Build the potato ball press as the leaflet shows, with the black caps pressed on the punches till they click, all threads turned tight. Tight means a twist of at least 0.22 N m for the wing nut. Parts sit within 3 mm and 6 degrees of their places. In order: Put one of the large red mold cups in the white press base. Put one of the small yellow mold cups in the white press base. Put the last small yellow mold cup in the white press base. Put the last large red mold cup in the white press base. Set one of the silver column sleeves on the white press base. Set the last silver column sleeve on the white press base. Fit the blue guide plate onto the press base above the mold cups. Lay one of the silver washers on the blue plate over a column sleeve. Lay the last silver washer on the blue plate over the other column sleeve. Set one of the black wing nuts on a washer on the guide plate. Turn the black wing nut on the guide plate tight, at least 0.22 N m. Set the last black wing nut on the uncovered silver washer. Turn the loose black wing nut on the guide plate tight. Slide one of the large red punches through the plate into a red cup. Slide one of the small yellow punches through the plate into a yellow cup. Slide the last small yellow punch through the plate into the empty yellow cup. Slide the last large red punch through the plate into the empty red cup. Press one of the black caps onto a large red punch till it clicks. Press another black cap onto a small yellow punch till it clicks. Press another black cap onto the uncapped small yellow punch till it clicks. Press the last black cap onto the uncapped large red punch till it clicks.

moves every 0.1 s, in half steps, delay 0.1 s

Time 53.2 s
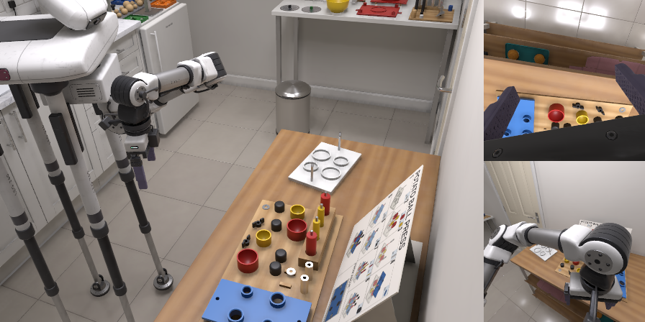C535 R426670491500600499501501600110e464636570

hold
B503501495
B511504483
B522508468
B531511453
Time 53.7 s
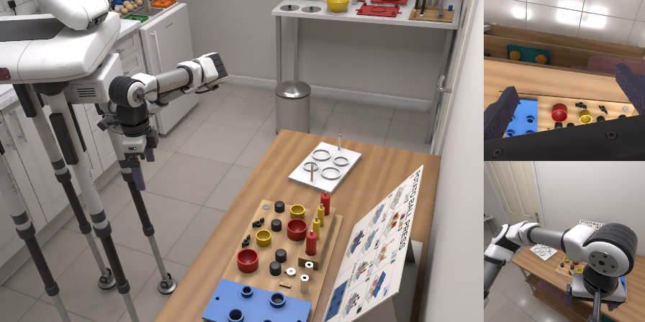C535 R426670487500600499506501600110e468636565

B539513442
B543515436
B544515434
B542514437
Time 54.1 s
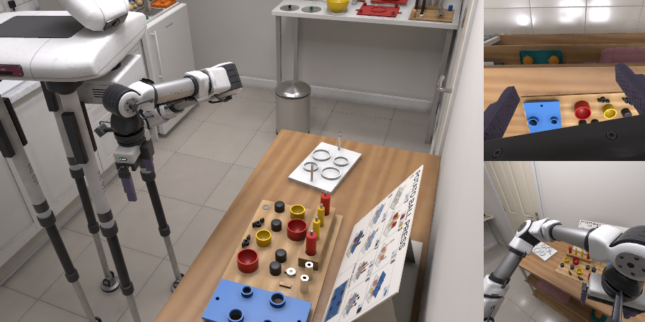C535 R424670476500600500524501597110e479636544

B537512444
B530510455
B520507469
B509503486
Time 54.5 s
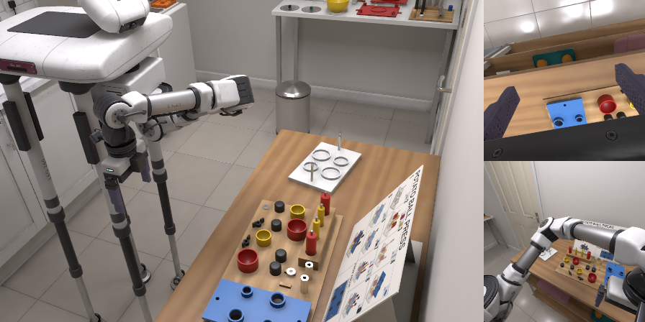C535 R421670468500600500538500593110e485636527

hold
hold
hold
hold
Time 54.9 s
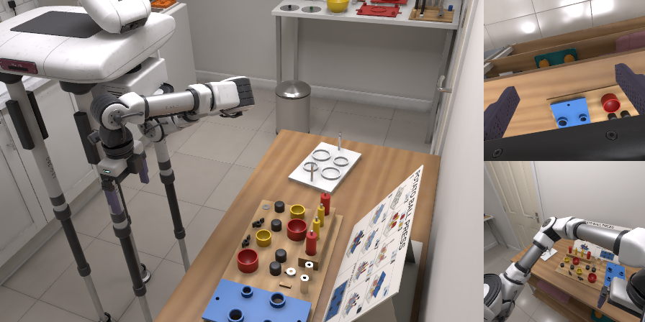C535 R421670467500600500538501593110e485636527

hold
hold
R518506500500500500461
R541514500
R569530502
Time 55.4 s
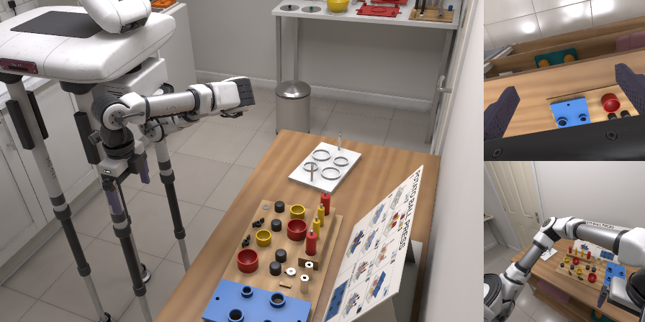C535 R423671467500600499538501593110e487638529

R589542502
R598550502
R598550502
R598550502
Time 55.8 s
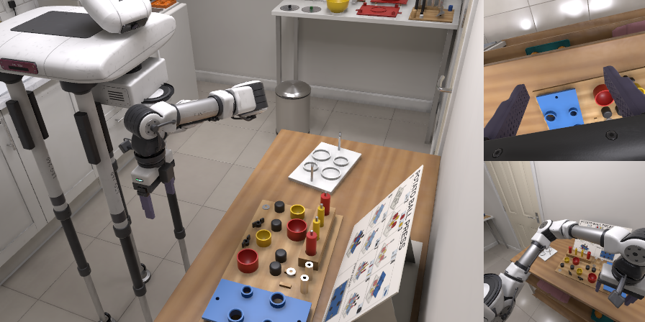C535 R442680468499600499538501593072e497647539

R598550500
R598552500e528536544
R596554501e518508551
R593556503e515506548
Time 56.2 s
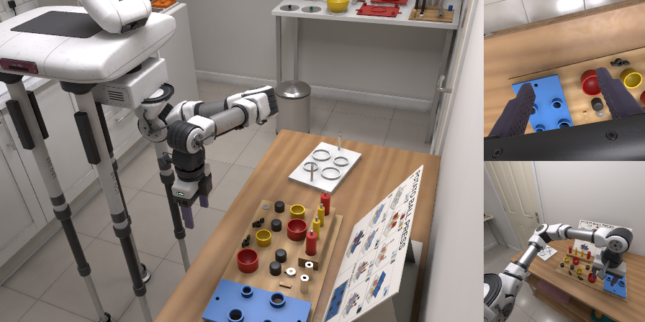C535 R464691468499600500538501593071e503653549

R591560502e515524536
R584570501
R571574500500500500500
R549564500
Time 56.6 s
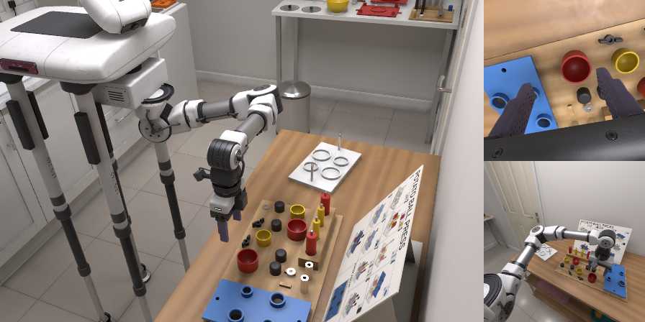C535 R483706468500600500538500593071e507661556

R523550499
R508528500
hold
hold
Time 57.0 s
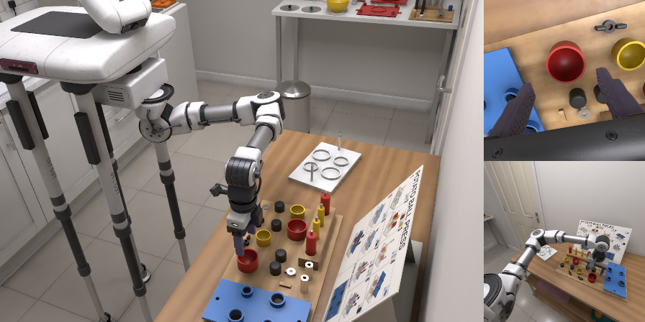C535 R488714468500600500538500593071e507664556

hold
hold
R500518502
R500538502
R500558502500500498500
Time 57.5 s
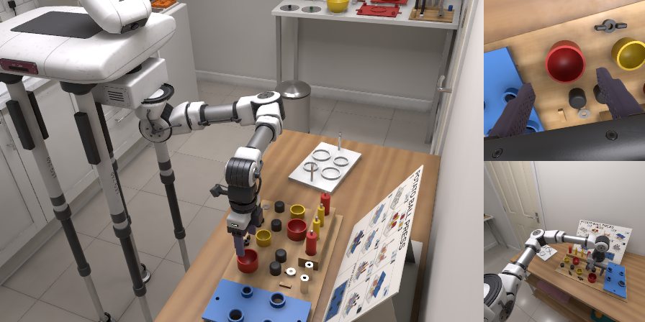C535 R488717468500600500538500593071e508666557

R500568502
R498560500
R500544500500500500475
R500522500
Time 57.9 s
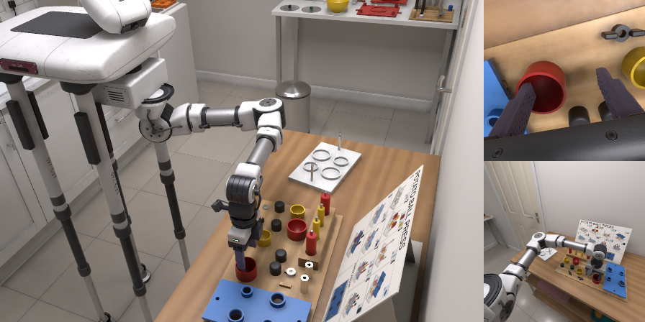C535 R488730468501600500538500593071e508672557

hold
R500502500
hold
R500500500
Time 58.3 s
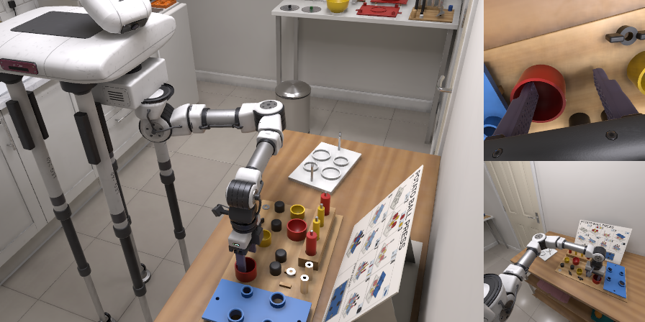C535 R488732468501600500538500593049e509672557

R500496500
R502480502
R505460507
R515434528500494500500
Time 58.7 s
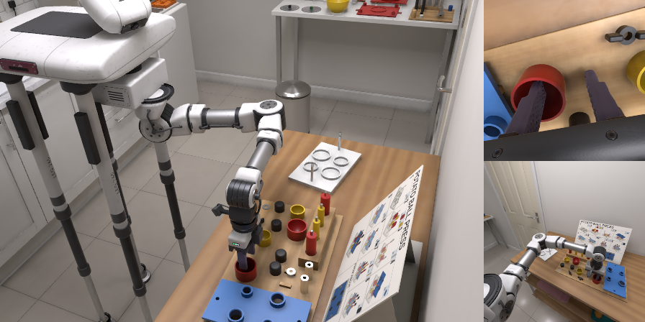C535 R488729469501600500538500593046e508670558

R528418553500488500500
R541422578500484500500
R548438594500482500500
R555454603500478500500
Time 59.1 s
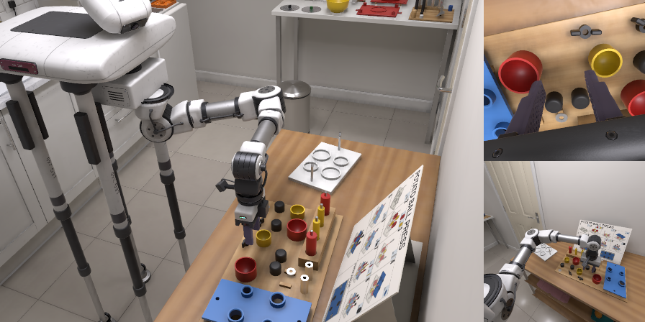C535 R495713482501600500529500596046e508662574

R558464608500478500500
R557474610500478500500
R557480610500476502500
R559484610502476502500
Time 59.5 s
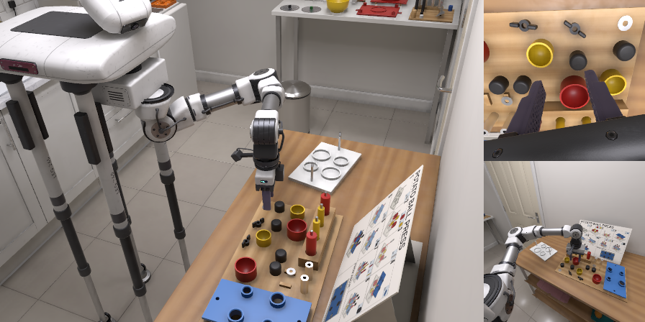C535 R507706505501600499513501599046e504661598

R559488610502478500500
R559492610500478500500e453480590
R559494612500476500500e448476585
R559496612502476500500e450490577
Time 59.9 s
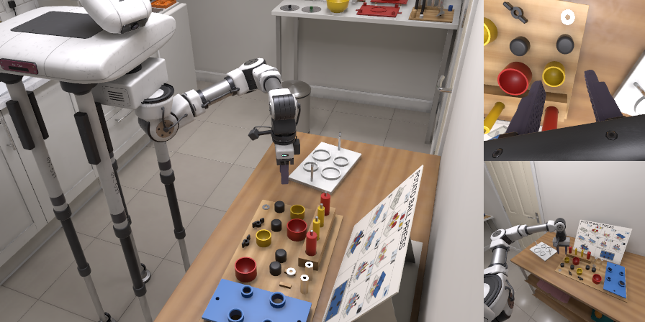C535 R520703529500600499495501600046e494658618

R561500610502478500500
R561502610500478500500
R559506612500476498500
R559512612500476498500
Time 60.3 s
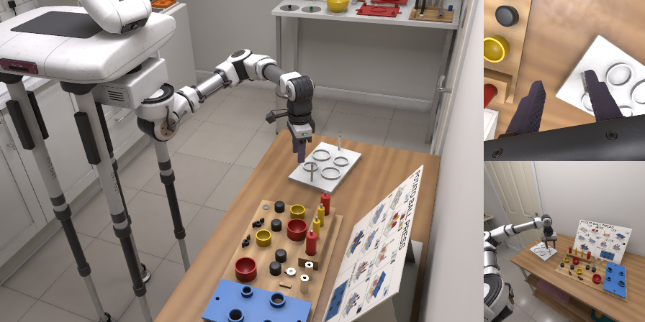C535 R533703553500600499478501598046e485660632

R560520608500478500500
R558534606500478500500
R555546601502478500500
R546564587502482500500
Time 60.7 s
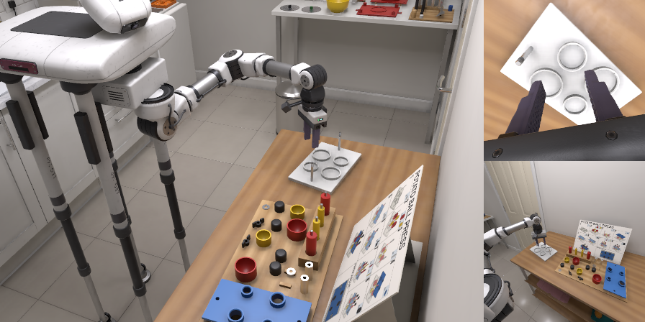C535 R546709577501600499462501592046e479665639

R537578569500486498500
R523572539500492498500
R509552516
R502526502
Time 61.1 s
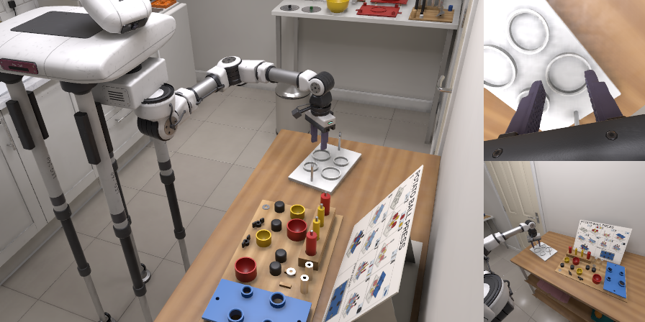C535 R552724589501600499454501589046e477672641

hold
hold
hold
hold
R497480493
